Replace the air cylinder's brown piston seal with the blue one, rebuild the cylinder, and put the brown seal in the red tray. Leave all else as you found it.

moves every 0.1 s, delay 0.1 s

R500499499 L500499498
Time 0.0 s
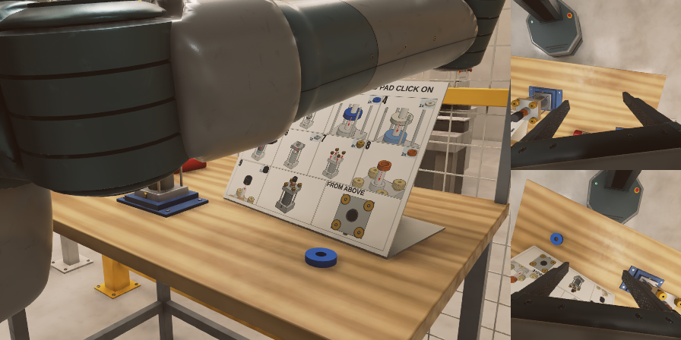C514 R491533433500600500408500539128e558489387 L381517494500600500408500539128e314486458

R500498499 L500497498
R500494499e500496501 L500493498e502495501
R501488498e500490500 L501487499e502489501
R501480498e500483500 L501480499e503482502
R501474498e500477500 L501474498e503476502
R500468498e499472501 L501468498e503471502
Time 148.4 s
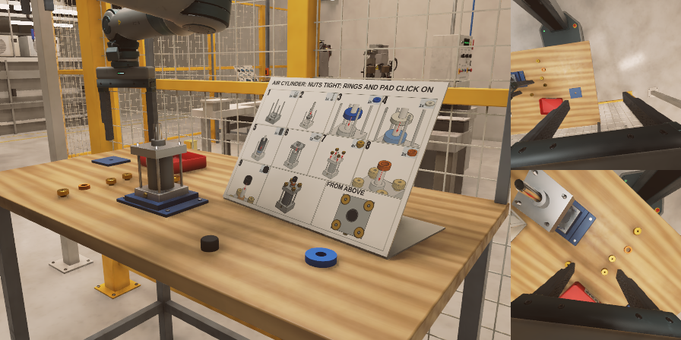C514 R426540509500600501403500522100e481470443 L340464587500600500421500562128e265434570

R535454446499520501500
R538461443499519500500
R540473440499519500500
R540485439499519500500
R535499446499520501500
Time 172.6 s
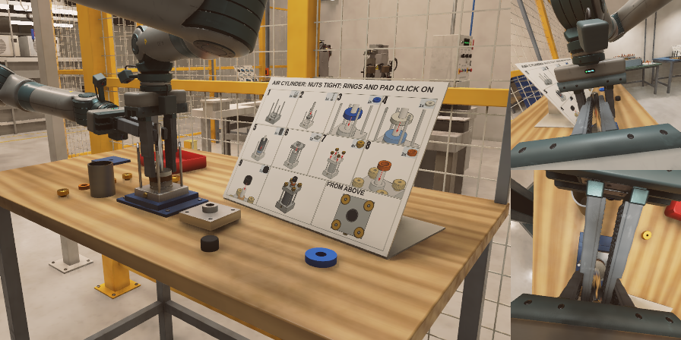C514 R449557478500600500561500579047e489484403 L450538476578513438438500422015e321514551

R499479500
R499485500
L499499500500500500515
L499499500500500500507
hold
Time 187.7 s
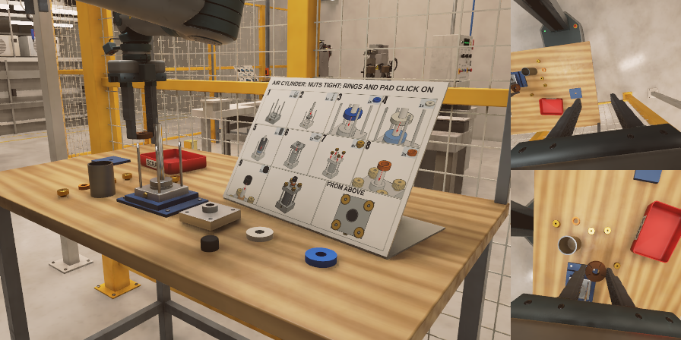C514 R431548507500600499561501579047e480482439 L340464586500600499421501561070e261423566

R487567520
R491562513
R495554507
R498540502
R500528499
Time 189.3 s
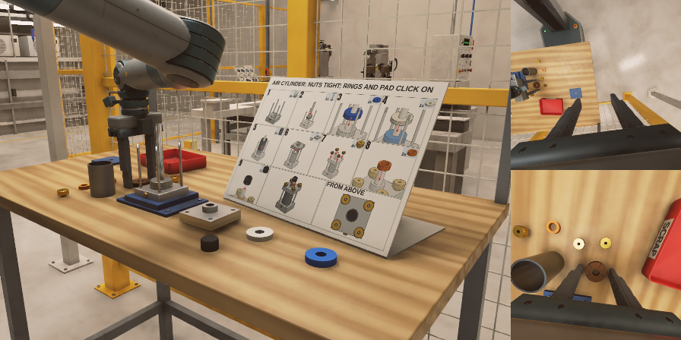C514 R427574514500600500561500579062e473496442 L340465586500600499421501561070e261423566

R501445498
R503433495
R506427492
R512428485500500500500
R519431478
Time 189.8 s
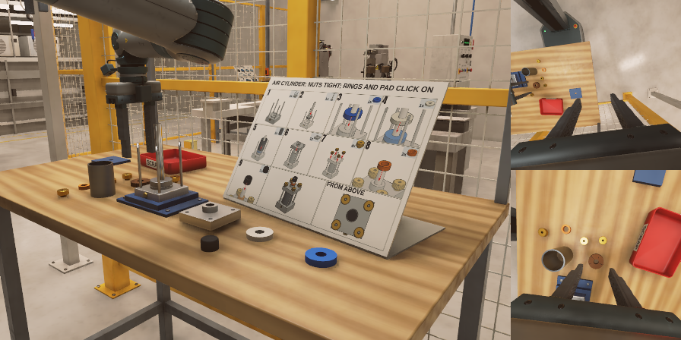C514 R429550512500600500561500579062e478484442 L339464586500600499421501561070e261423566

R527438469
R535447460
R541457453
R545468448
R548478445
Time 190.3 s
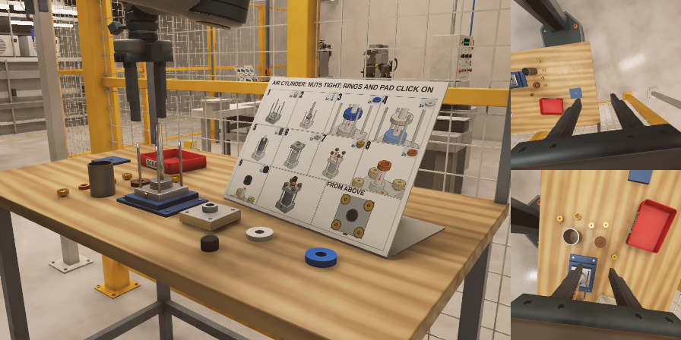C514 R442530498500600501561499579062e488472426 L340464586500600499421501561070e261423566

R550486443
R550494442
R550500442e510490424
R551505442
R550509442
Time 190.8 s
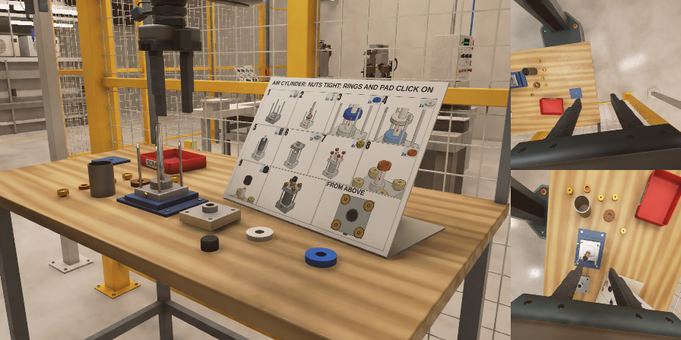C514 R463528474500600500561500579062e493467397 L340464586500600499421501561070e261423566

R550513443
R549516443
R549519444
R548521444
R548524445
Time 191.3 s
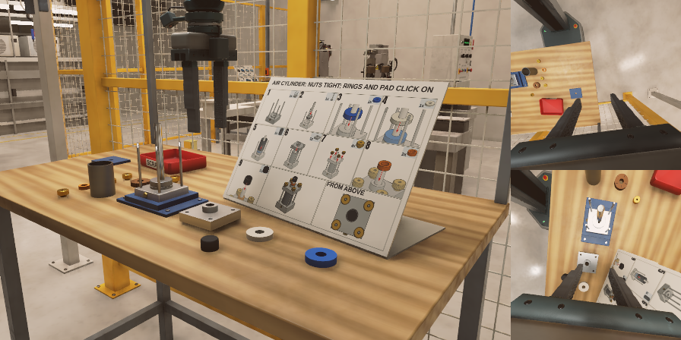C514 R481534455500600500561500579062e491466370 L340464586500600499421501561070e261423566

R547526446
R547527446
R546529447
R546531447
R545533448
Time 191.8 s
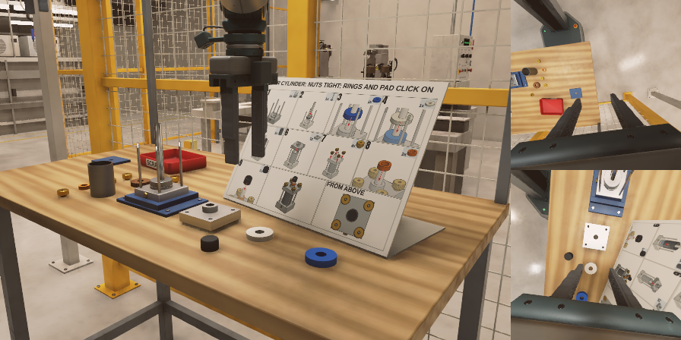C514 R501546432499600500561500579062e485463351 L340464586500600499421501561070e261423566

R545534449500501499500
R544536449
R543538450
R542540451
R537537456
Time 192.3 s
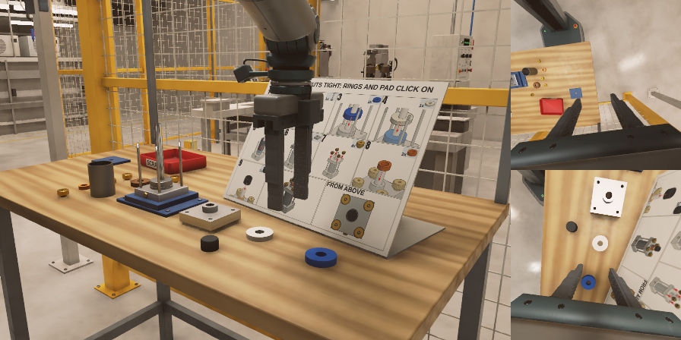C514 R517560415499600500561500579062e481463344 L340464586500600499421500561070e261423566

R531533463
R522524473
hold
hold
R501500498
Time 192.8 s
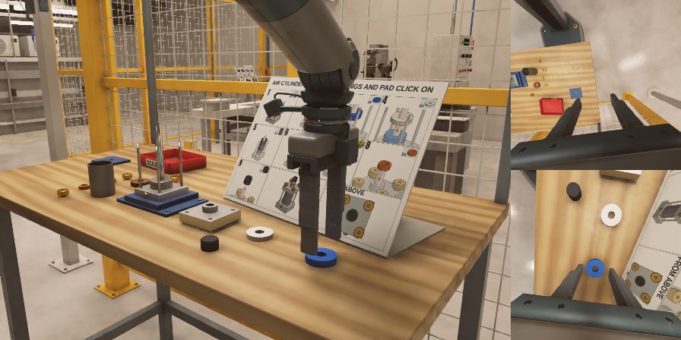C514 R526569405500600500561500579062e481464343 L340464586500600499421500561070e261423566

hold
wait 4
R498499501
hold
hold
R498498500
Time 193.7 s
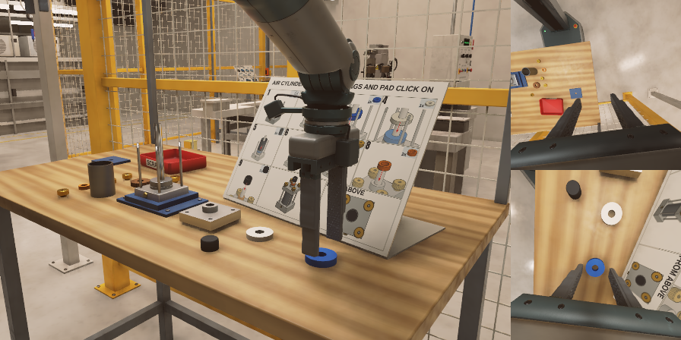C514 R526569405500600500561500579062e481464343 L340464586500600499421500561070e261423566

hold
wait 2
R498506499
R498512499
R497516499
R498515500e504504508
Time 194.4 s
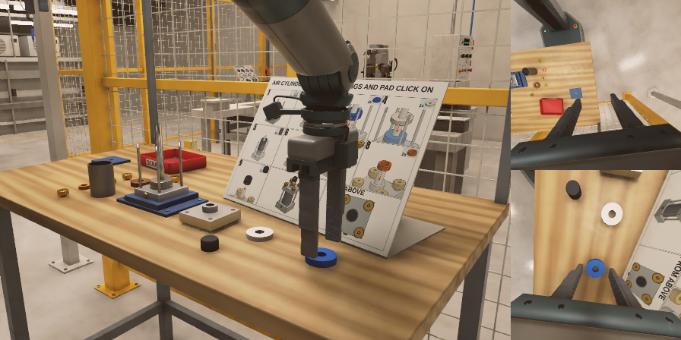C514 R525572405500600500561500579062e481465344 L340464586500600499421500561070e261423566

hold
R499504500
hold
hold
hold
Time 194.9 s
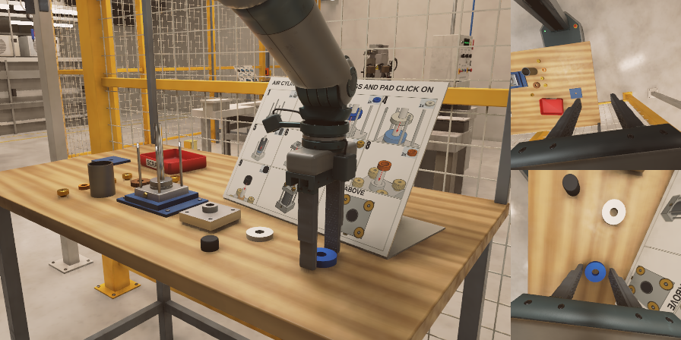C514 R525575405500600500561500579062e482465345 L340464586500600499421500561070e261423566

R499499499500500500460
R499499499500500500460
R499499499500500500460
R499499500500500500490
R499499500500500500490
R499499500500500500490
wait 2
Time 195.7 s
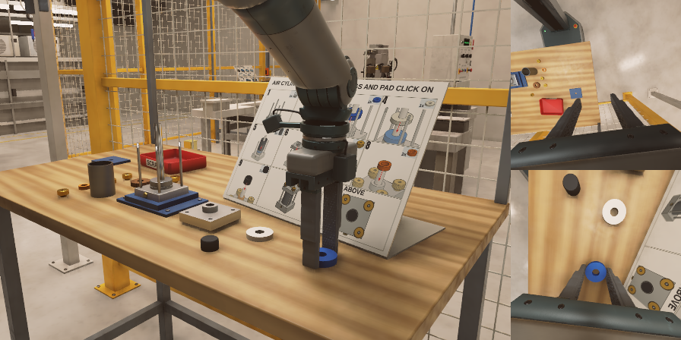C514 R525575405500600500561500579047e482465345 L340464586500600499421500561070e261423566

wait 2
R495488503
R490477509
R479464519
R468457530
R459454538
R455455542
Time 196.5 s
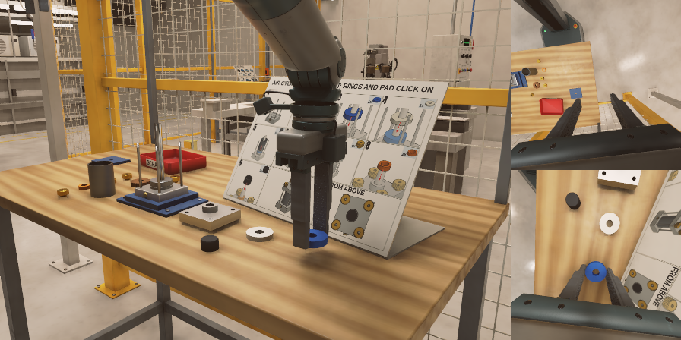C514 R519565411500600500561500579047e481462343 L340464586500600499421500561070e261423566

R453457544
R451460545
R450461546
R449463546
R450464547
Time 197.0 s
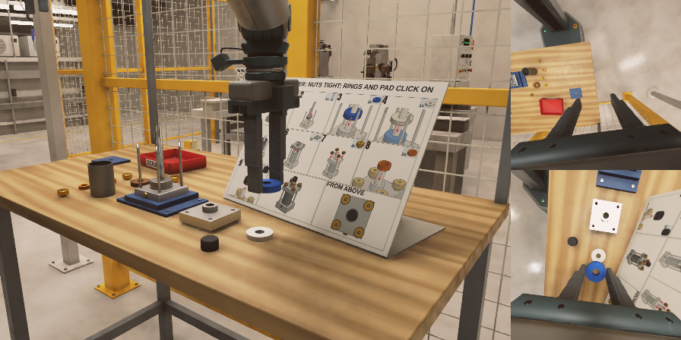C514 R501549429501600500561500579047e483463348 L340464586500600499421500561070e261423566

R449465547e516504539
R449467547
R448468548
R447470548
R447472549
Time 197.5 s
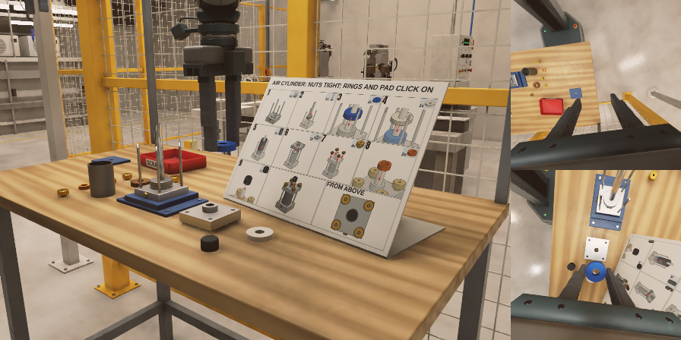C514 R481536447500600500562500579047e489465365 L340464586500600499421500561070e261423566

R446475550
R446479550
R445484551
R446491550e503506576
R452499543
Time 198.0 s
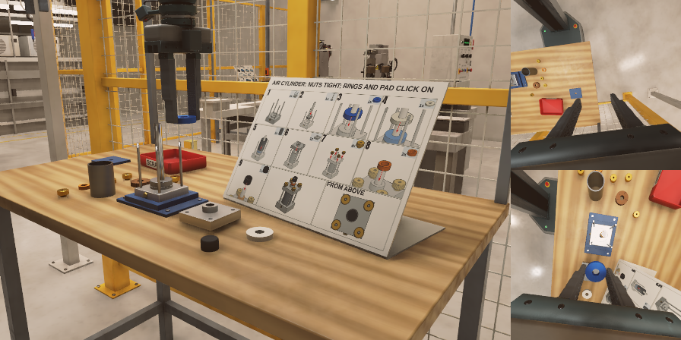C514 R460528467500600500562500579047e493468392 L340464586500600499421500561070e261423566

R462506534
R476507520
hold
hold
hold
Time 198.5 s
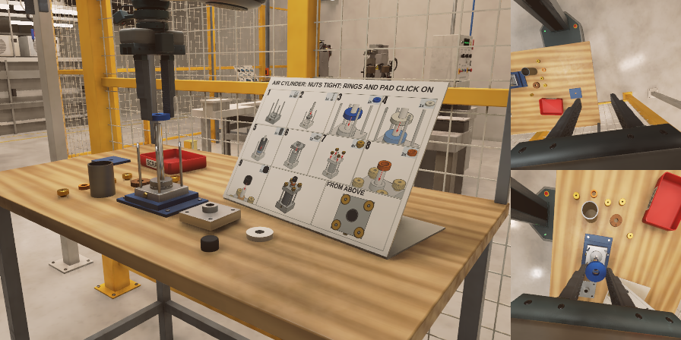C514 R448529478500600500561500579047e492470405 L340465586500600499421501561070e261423566

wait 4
R500500499
R500500498
hold
hold
R500499499
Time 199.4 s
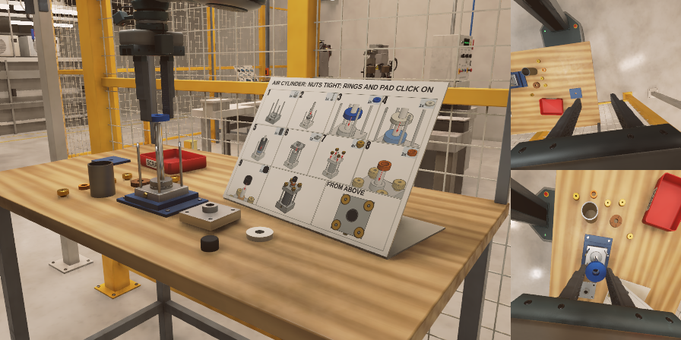C514 R449529478500600500561500579047e492470405 L340464586500600499421501561070e261423566

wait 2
R499500499
R499501500
R499504500
R499507499
R499509499
R500509499
R500506499
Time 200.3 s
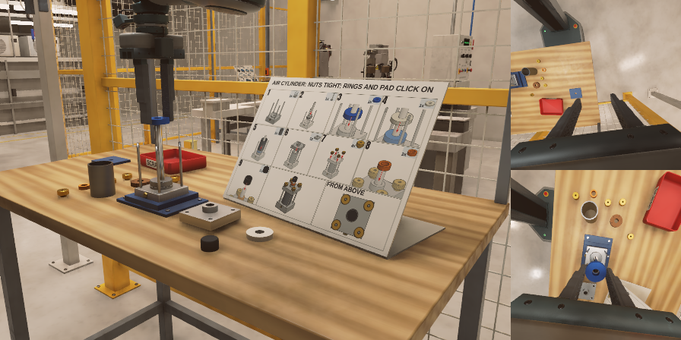C514 R448532478500600500561500579047e492471405 L340464586500600499421501561070e261423566

hold
hold
hold
R500509499
R500520499
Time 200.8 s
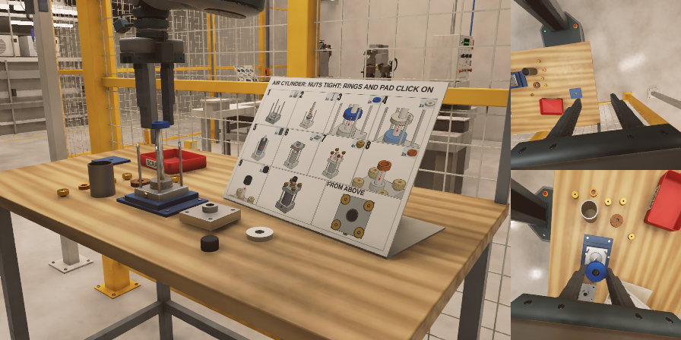C514 R448534478500600500561500579047e492472405 L340464586500600499421501561070e261423566

R500534498
R500544498
R500550498
R499552499
R499547499
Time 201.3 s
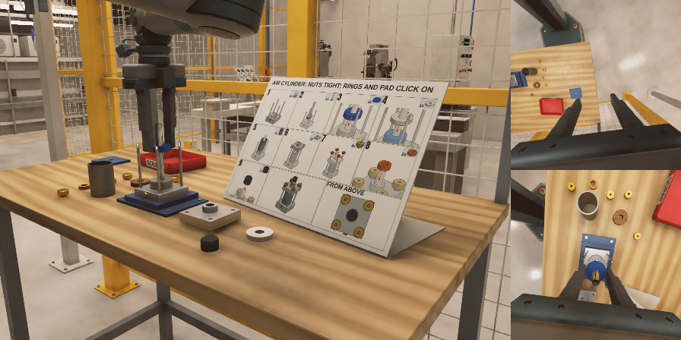C514 R449550478500600500561501579047e490481404 L340464586500600499421501561070e261423566

R499540499
R499529499
R500520499
R500512498
hold
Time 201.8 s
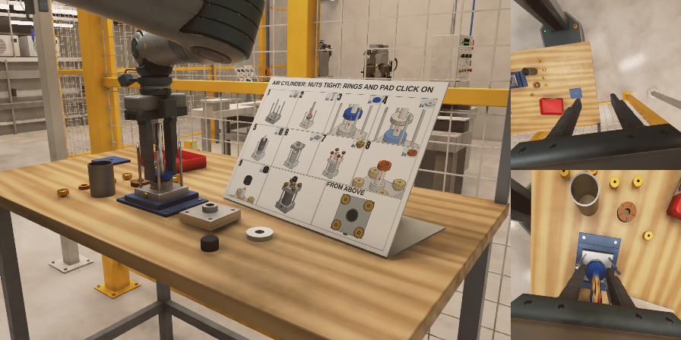C514 R448562478500600500561500579047e488487403 L340464586500600499421501561070e261423566

hold
hold
hold
R500501499
R500500499500500500515
hold
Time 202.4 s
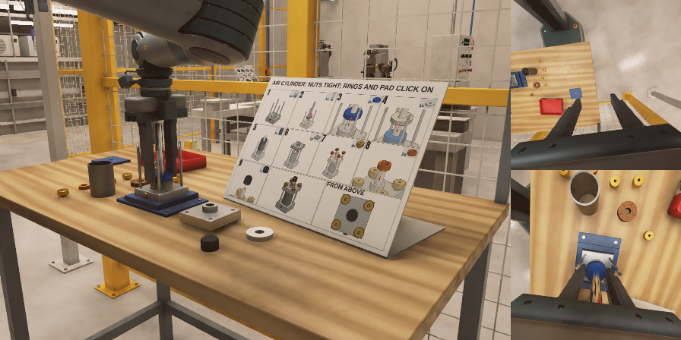C514 R448562478500600500561500579056e488487403 L340464586500600499421501561070e261423566

hold
hold
R499496499
R499486499
R499472499e504485504
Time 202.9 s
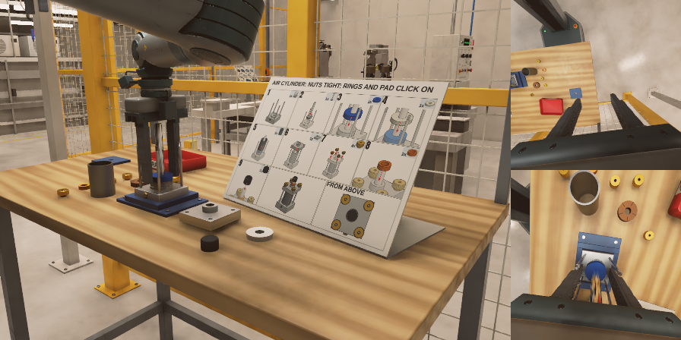C514 R448561478500600500561500579062e489486403 L340464586500600499421501561070e261423566

R500453499e507475504
R500438499e508469505
R500428499e508464507
R501425497e508462505
R511434488
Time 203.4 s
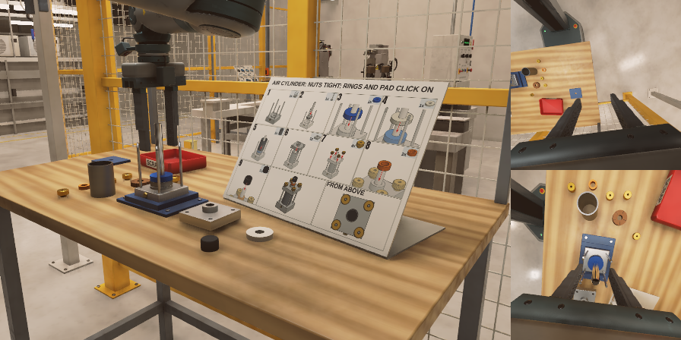C514 R449539478500600500561500579062e492475404 L340464586500600499421500561070e261423566

R524449477
R537475464
R546498455
R550517451
R551528451
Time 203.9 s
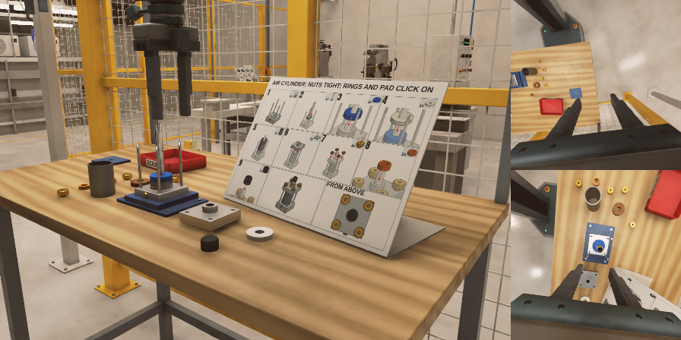C514 R464530464500600500561500579062e493467387 L340464586500600499421501561070e261424566

R550535452
R549539454
R547541455
R546543456
R545546456e489497464
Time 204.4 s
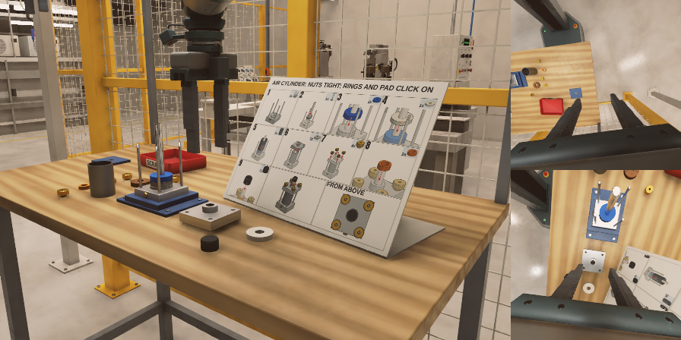C514 R481544448499600500561501579062e489468364 L340464586500600499421501561070e261424566

R543548457
R542550459
R539551462
R533546468
R526538474
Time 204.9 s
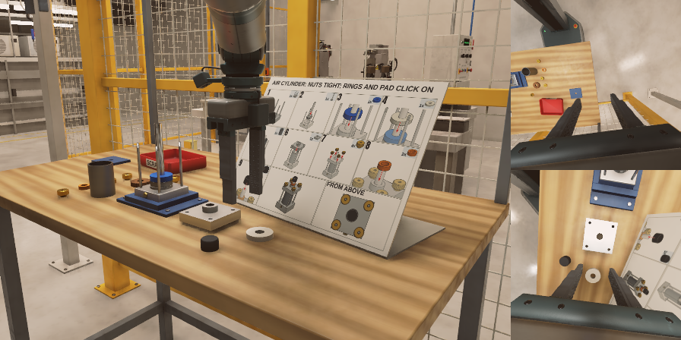C514 R497564433499600500561501579062e485468354 L340464586500600499421500561070e261424566

R517524483
hold
hold
hold
hold
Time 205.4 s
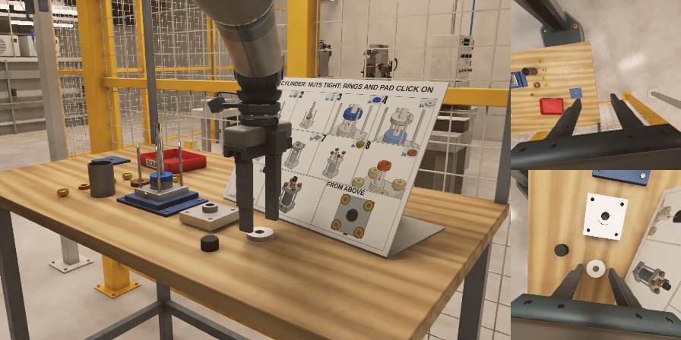C514 R502570429500600500561500579062e485469352 L340464586500600499421500561070e261424566

hold
hold
R498499500
R498499501
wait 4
R500505499
R500511498
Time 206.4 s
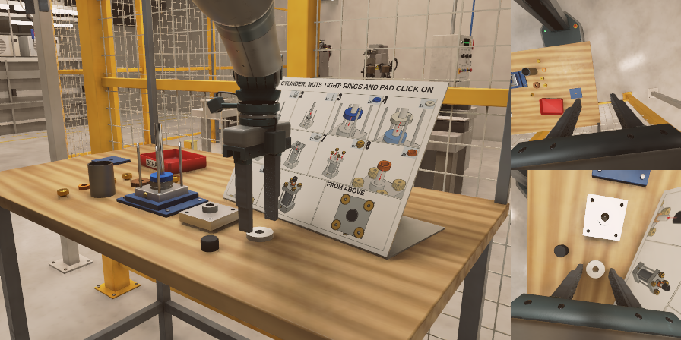C514 R501570430500600500561500579062e485469353 L340464586500600499421500561070e261424566

R500514498
R500514498
hold
R499505499
hold
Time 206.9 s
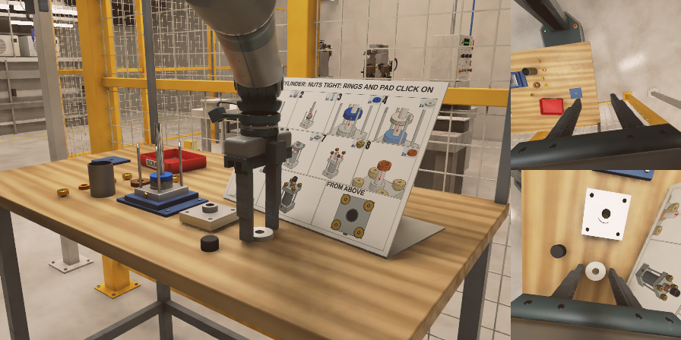C514 R502575429500600500561500579062e485471354 L340464586500600499421500561070e261424566

hold
hold
R499499499500500500460
R499499499500500500460
R499499499500500500460
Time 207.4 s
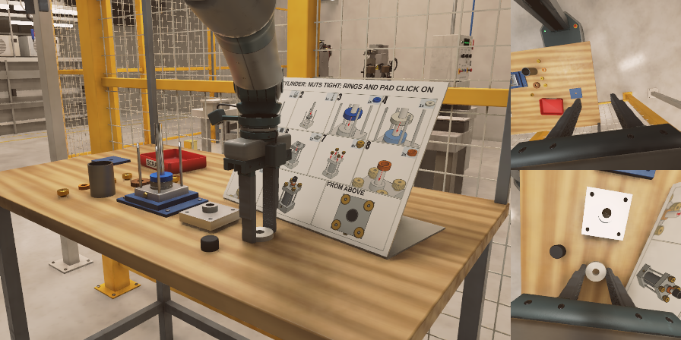C514 R502575429500600500561500579047e485471354 L340464586500600499421500561070e261424566

R499499499500500500490
R499499500500500500490
R499499500500500500490
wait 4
R497488501
R494476505
R485461513
R476451521
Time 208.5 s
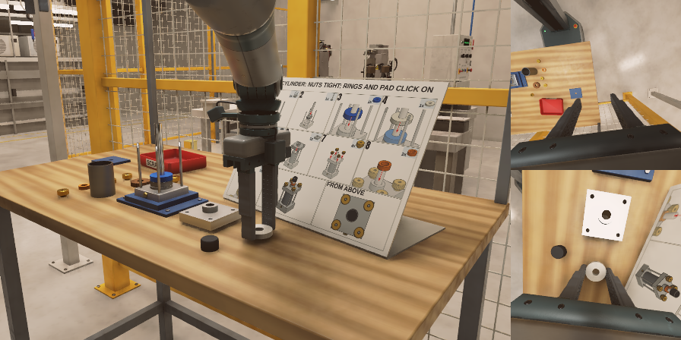C514 R501571430500600500561500579047e485470353 L340464586500600499421500561070e261424566

R468447529
R463447533
R460449536
R458452537e511498530
R456454539e512499537
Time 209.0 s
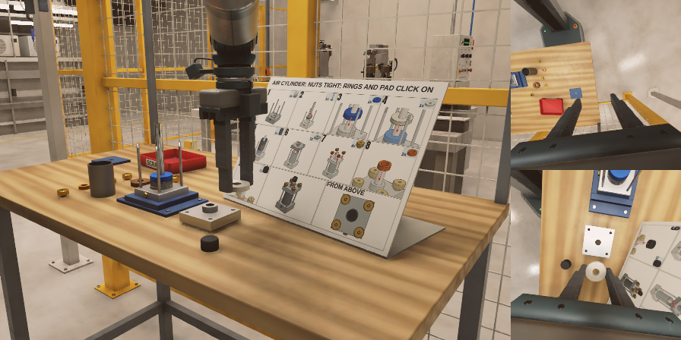C514 R488552442500600500561500579047e487468359 L340464586500600499421500561070e261424566

R455456539e513497543
R454458540e513498547
R453460541e512500554
R452462543
R451466544
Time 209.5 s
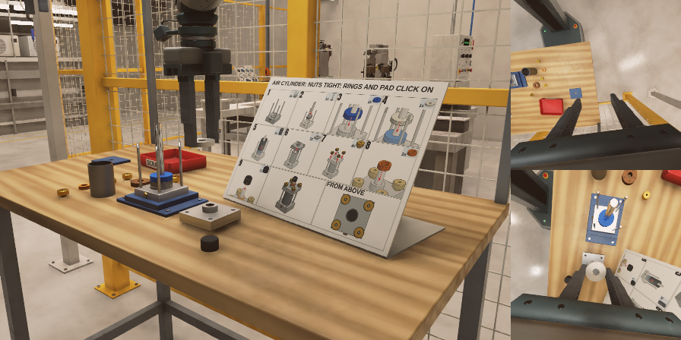C514 R471535457500600500561500579047e492467377 L340464586500600499421500561070e261423566

R449473545
R449481545
R456494539
R465504530
R478507517
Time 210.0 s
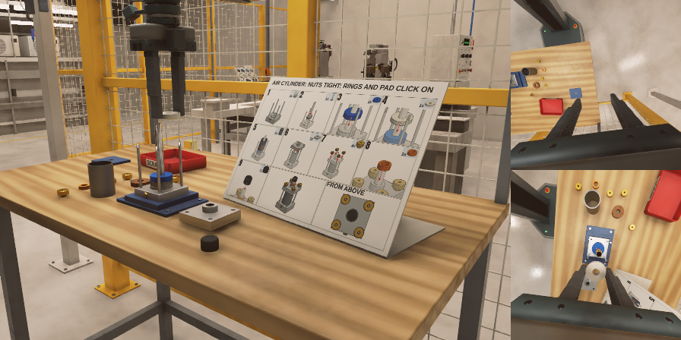C514 R452527474500600499561500579047e493469402 L340464586500600499421500561070e261423566

R488505508
hold
hold
R500500499
hold
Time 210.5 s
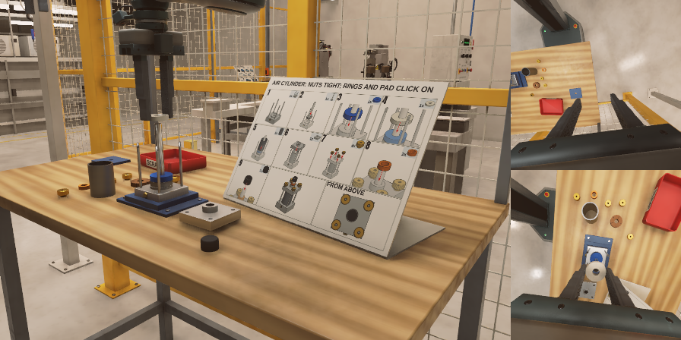C514 R448529478500600500561500579047e492471405 L340464586500600499421501561070e261423566

hold
hold
R501499498
hold
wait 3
R499500499
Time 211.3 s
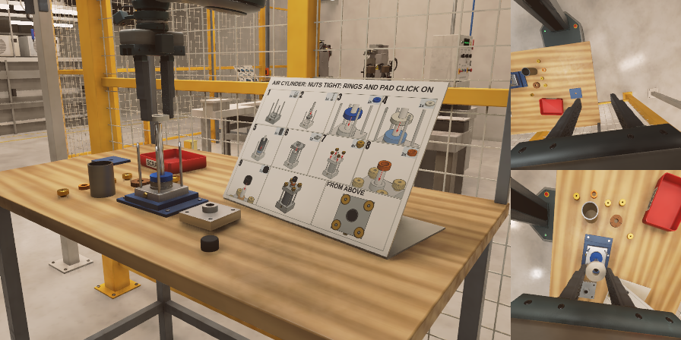C514 R449529478500600500561500579047e492471405 L340464586500600499421501561070e261423566

R499501500
R499504500
R499507499
R500509499
R500509499
R500507499
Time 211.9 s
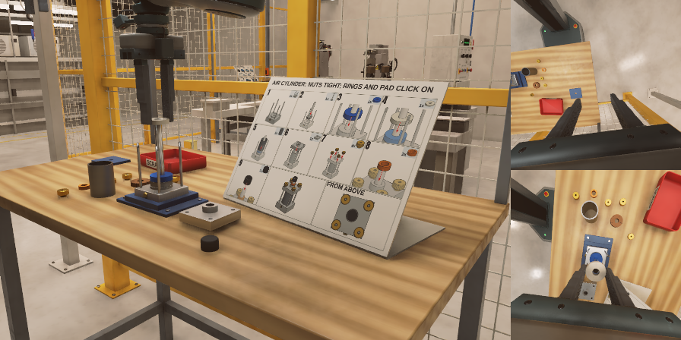C514 R449532478500600500561501579047e492472405 L340464586500600499421501561070e261423566

hold
hold
hold
hold
R499509499e500502500
R499521499
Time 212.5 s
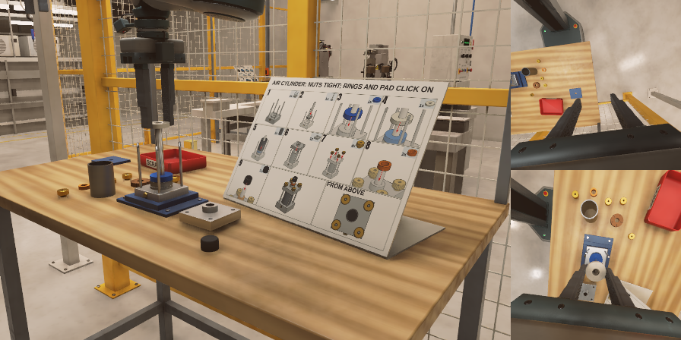C514 R449534478500600500561500579047e492473405 L340464586500600499421501561070e261423566

R500535498
R500545498
R500551498
R499551499
R499543499
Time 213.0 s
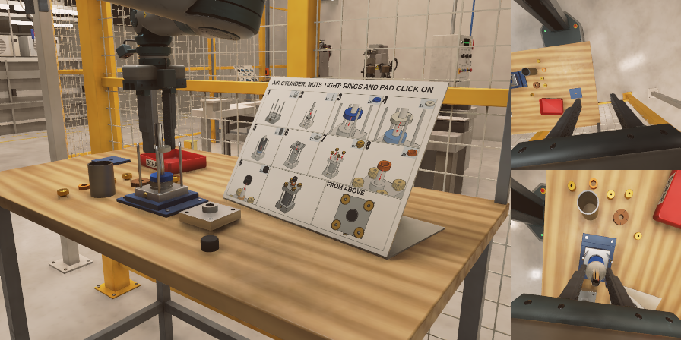C514 R449550478499600499561501579047e490481404 L340464586500600499421501561070e261423566

R499532499
R500522499
R500515499
R499510499
hold
